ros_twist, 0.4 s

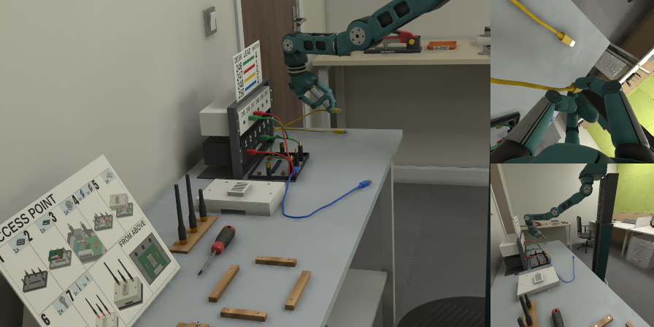R 537 -10 895, -61 -27 -74, -68 -30 67, 23, tips 0 29 106, 12 7 149, -13 8 149. Base. Camera -857 1804 1556, 66 -67 -34, -73 -68 -8

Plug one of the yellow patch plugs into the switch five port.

twist: {linear: {x: -0.015, y: -0.007, z: 0.001}, angular: {x: -0.03, y: 0.03, z: 1.26}}
gripper: {position: 0.007}
thumb: {thumb_x: 0.000, thumb_y: 0.000, thumb_z: 0.000}
index: {index_x: 0.000, index_y: 0.000, index_z: 0.000}
middle: {middle_x: 0.000, middle_y: 0.000, middle_z: 0.000}
cmd_vel: {linear: {x: 0.000, y: 0.000}, angular: {z: 0.000}}
